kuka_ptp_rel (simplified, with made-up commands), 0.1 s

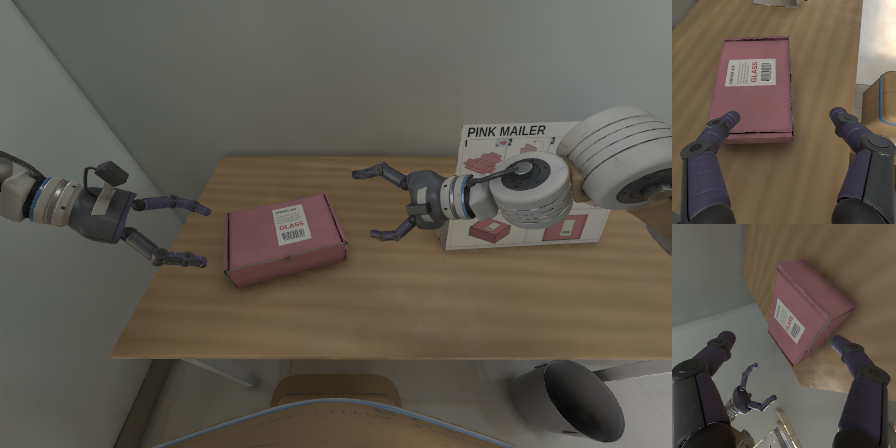R joints 76 40 -58 132 -66 -24 -53, 414 -60 198, 48 66 -57, -51 -32 -80, 103, tips 0 -61 146, 0 59 147. L joints 94 80 -79 128 -53 25 168, 352 237 191, 22 -71 -67, -96 -30 0, 98, tips 0 58 147, 0 -57 148. Torso joints 437. Base. Head 0 49. Camera 105 1 503, 65 0 -76, 0 -100 0

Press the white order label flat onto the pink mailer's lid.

R: PTP_REL {A1 1.82, A2 1.04, A3 0.78, A4 2.45, A5 -1.39, A6 1.58, A7 3.38}
R: GRIP(112.0)
L: PTP_REL {A1 0.94, A2 2.17, A3 1.22, A4 2.07, A5 -0.69, A6 1.51, A7 1.21}
L: GRIP(111.7)
